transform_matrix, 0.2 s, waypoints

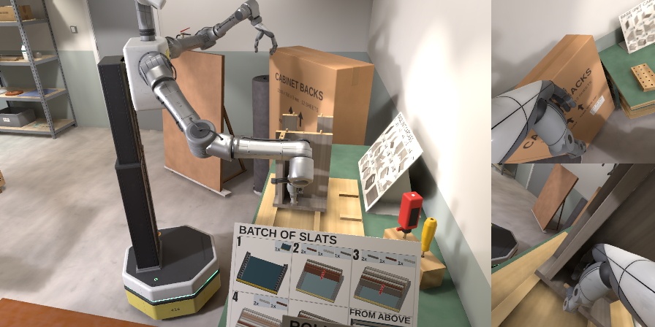R 528 -597 792, 4 12 -99, 29 95 13, 7, tips 17 34 122, 18 67 123, 7 47 80, -11 44 72. L 650 292 1187, -17 0 -98, -97 16 17, 67, tips 12 -9 134, 25 -93 135, 7 -93 136, -12 -93 132. Base. Camera 149 -1646 1509, 17 88 -45, 98 -20 -3
right matrix: -0.955 0.295 0.037 0.528 0.297 0.947 0.121 -0.597 0.001 0.127 -0.992 0.792; gripper: 0.007; thumb: 0.017 0.034 0.122; index: 0.018 0.067 0.123; middle: 0.007 0.047 0.080; ring: -0.011 0.044 0.072
left matrix: -0.162 -0.971 -0.173 0.650 -0.986 0.164 0.002 0.292 0.027 0.171 -0.985 1.187; gripper: 0.067; thumb: 0.012 -0.009 0.134; index: 0.025 -0.093 0.135; middle: 0.007 -0.093 0.136; ring: -0.012 -0.093 0.132
base: 0.000 0.000 0.000

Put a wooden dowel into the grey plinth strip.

right matrix: -0.955 0.295 0.036 0.529 0.297 0.947 0.119 -0.596 0.001 0.125 -0.992 0.785; gripper: 0.008; thumb: 0.016 0.034 0.121; index: 0.018 0.068 0.123
left matrix: -0.162 -0.971 -0.173 0.650 -0.986 0.165 0.001 0.292 0.028 0.171 -0.985 1.187; thumb: 0.012 -0.008 0.134; index: 0.026 -0.092 0.135
